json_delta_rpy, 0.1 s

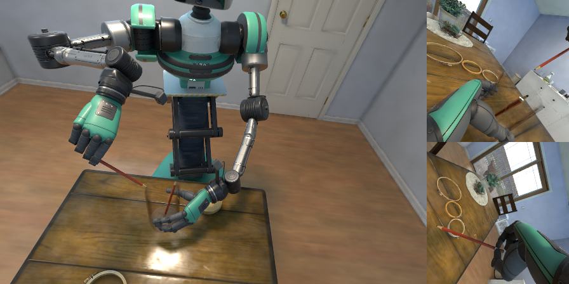R 590 -308 302, 19 -48 -86, 98 4 19, 0, tips 17 36 107, 19 53 109, 6 44 67, -10 41 60, -22 40 55. L 582 -163 78, -33 -89 -31, -94 35 1, 94, tips 16 10 123, 21 -98 125, 4 -99 125, -13 -97 122, -27 -96 107. Camera 967 -151 688, -72 21 -67, 19 98 11

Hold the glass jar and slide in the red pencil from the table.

{"right": {"position": {"x": 5.5, "y": 8.2, "z": -0.8}, "rotation": {"roll": -1.1, "pitch": 1.1, "yaw": 3.3}}, "left": {"grip": 0.83}}
